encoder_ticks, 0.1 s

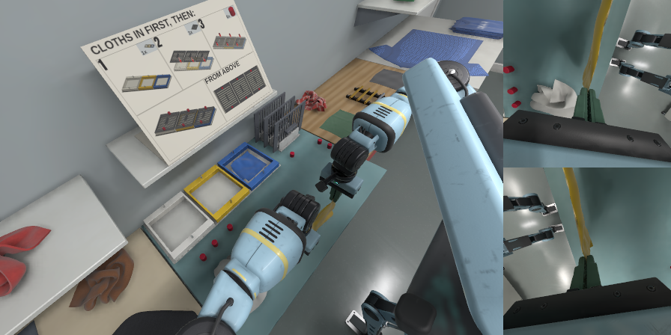R joints 139 33 -113 120 105 -73 -10, 405 -123 166, 0 0 -100, 100 0 0, 2. L joints 131 30 -104 118 101 -80 -5, 404 98 167, 0 1 -100, -100 -1 0, 3. Torso joints 432. Base. Camera 279 320 821, 50 -42 -76, -72 -69 -9
3626,2420,763,3409,3237,1220,1936,2,3536,2393,870,3388,3197,1140,1990,3,432,0,0,2048

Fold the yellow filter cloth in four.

3641,2429,759,3474,3234,1234,1988,1,3547,2400,868,3450,3198,1151,2043,4,432,0,0,2048
